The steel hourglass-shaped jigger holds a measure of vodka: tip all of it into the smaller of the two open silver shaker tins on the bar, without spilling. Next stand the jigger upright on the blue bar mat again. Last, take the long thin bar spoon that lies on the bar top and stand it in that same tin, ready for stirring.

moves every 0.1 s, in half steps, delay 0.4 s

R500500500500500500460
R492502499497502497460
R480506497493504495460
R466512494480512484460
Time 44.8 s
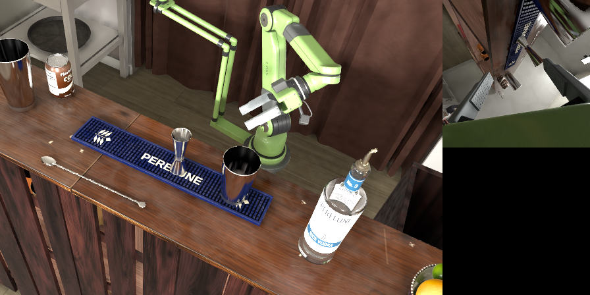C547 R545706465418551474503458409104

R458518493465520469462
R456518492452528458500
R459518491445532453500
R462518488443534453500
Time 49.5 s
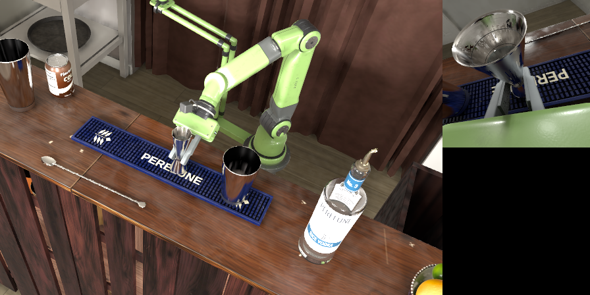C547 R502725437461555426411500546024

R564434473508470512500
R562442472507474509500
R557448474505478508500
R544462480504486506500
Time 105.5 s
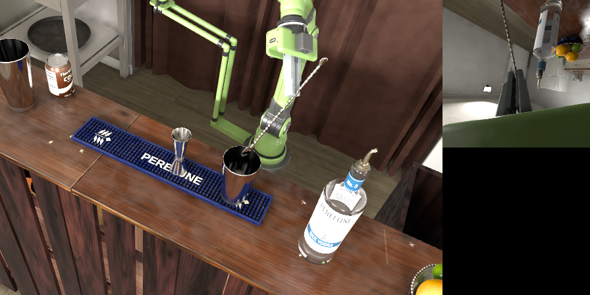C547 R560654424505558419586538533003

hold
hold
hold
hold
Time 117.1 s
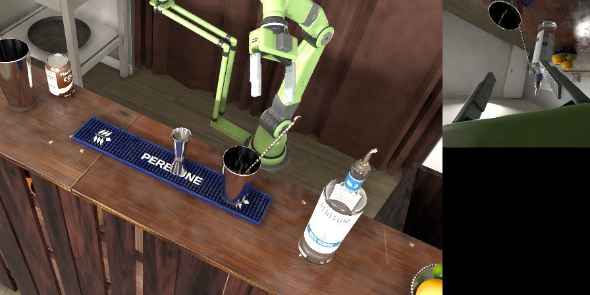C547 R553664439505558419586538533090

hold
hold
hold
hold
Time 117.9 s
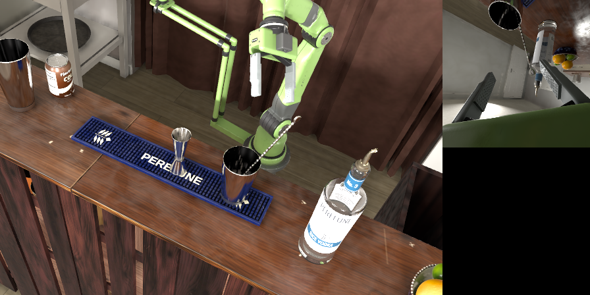C547 R553664439505558419586538533090

hold
hold
hold
hold
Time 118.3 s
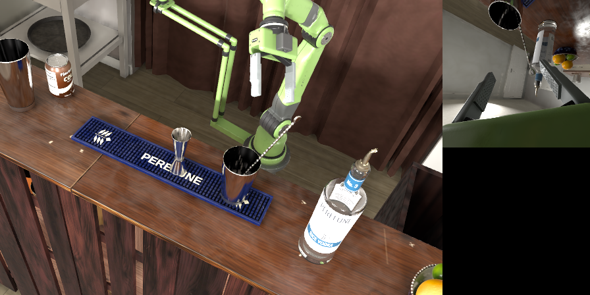C547 R553664439505558419586538533090

done
